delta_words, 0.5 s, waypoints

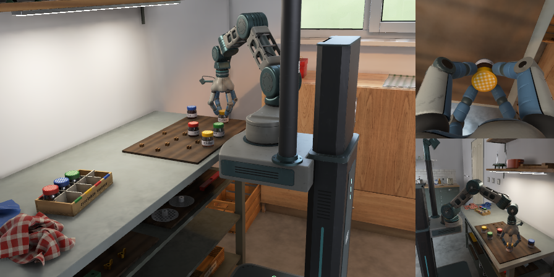R 54 522 1942, 0 100 0, 89 0 46, 42, tips 0 -31 157, 31 0 157, 0 30 157, -32 0 157. Base. Camera 592, -1 32 95, 100 3 0

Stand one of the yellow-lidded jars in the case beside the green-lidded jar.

R left 2 up 24 near 2 close 19t500515494i476500490m500476490r523500490 B500500500
